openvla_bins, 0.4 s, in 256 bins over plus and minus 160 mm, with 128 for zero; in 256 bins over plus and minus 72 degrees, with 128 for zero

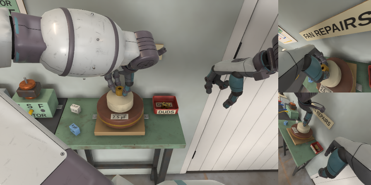R 264 11 638, -5 75 66, -51 -58 63, 35, tips 21 20 154, 21 96 155, 9 54 92. L -72 -12 737, -5 76 65, 72 47 -50, 22, tips 23 -36 153, 33 -77 154, 9 -80 154. Base. Camera 1432, 4 -76 -65

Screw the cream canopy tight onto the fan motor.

128 128 128 128 128 128 75 128 128 128 128 128 128 128 128 128 128 129 128 125 179 173 15 128 128 128 128 128 128 128 128 128 128 128 128
